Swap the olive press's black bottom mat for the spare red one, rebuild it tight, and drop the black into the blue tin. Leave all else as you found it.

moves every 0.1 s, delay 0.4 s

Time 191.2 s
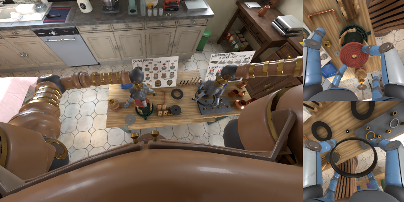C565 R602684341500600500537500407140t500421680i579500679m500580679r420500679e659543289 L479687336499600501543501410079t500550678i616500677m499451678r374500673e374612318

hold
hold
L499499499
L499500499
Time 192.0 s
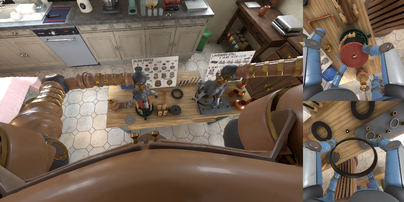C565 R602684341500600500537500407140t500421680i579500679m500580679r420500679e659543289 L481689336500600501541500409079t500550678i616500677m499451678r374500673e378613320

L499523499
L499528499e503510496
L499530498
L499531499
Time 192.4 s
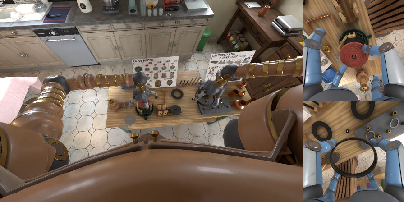C565 R602684341500600500537500407140t500421680i579500679m500580679r420500679e659543289 L481693336500600500541500409079t500550678i616500677m499451678r374500673e379615320

L499531499
L499528499e505510496
L499525498e505507497
L499520499
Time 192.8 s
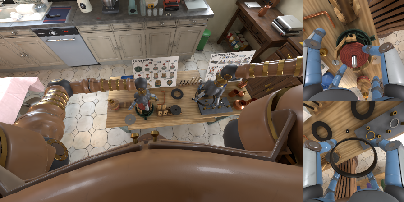C565 R602684341500600500537500407140t500421680i579500679m500580679r420500679e659543289 L481706336500600499541499409079t500550678i616500677m499451678r374500673e380619317

L499515499
L499511499
L499507498
L499504499
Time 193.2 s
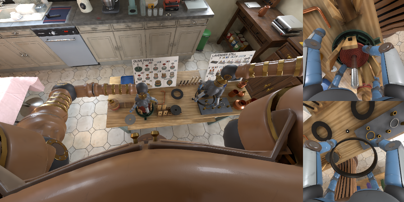C565 R602684341500600500537500407140t500421680i579500679m500580679r420500679e659543289 L481719336500600499541499409079t500550678i616500677m499451678r374500673e382625315

hold
L499500499
hold
hold
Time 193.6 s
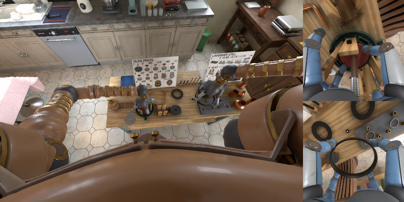C565 R602684341500600500537500407140t500421680i579500679m500580679r420500679e659543289 L481723336500600499541499409079t500550678i616500677m499451678r374500673e383627314

Lt500490497i503500499m501515495r495500496
Lt500495499i514500493m501507498r490500493
Lt500501500i517500491m501499500r482500487
Lt500503501i520500487m501495501r484500488
Lt500504501i516500489r490500492
Li513500489m501496501r495500496
Lt500501500r496500496
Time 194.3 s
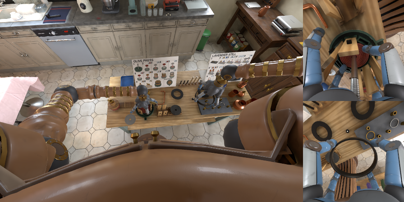C565 R602684341500600500537500407140t500421680i579500679m500580679r420500679e659543289 L481724336500600500541500409079t500550678i620500675m499451678r373500672e383627313

Lt500501500m501497500
Lr497500497
Lr495500496
Lt500502500m500497501
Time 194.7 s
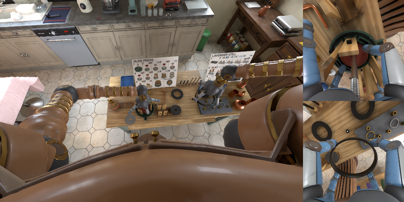C565 R602684341500600500537500407140t500421680i579500679m500580679r420500679e659543289 L481724336500600500541500409084t500552679i642500661m500449679r358500661e383627313

L499494499m500497501r497500497
L499484499m500496501
L499471499500501500500m500499500e496487508
L499459498500502500500t500499500m500501500e495481511
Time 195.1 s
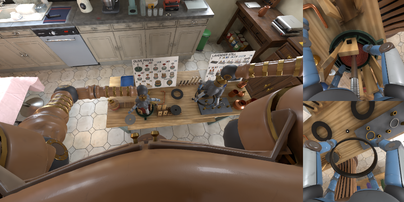C565 R602684341500600500537500407140t500421680i579500679m500580679r420500679e659543289 L481724336500600500541500409085t500553679i645500657m500448678r357500660e383627313

L494454495500505500500t500503500m500498500e490477510
L485455488500510500500e483473506
L474466480500514500500
L464482473500517501500
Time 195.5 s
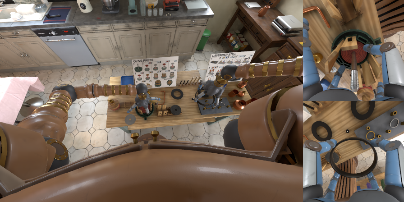C565 R602684341500600500537500407140t500421680i579500679m500580679r420500679e659543289 L481717336500600500540500409090t500554679i646500657m500445679r354500658e381624315

L459498469499518501500
L458511468499517500500e467481479
L461523471499517500500
L466533474499517501500
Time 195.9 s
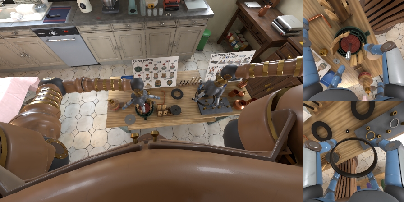C565 R601684341500600500537500407140t500421680i579500679m500580679r420500679e659543289 L475698331501600501527501404094t500557679i646500657m500444679r354500657e372613316

L473540479499517501500
L480545485499517500500e497502495
L487541490500513500500e503505500
L494530495500508500500
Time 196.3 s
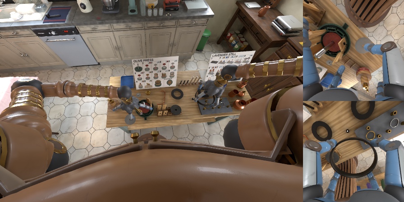C565 R602683341500600500537500407140t500421680i579500679m500580679r420500679e659543289 L458702319500600501500501400094t500557679i646500657m500443679r354500657e358605307

L498517497500504500500
hold
L498500499
hold
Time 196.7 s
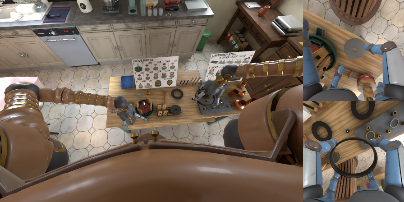C565 R602684342500600500537500407140t500421680i579500679m500580679r420500679e659543289 L449721312500600500476500403094t500557679i646500657m500443679r354500657e356606303

hold
L499503500
L499507500
L499511499
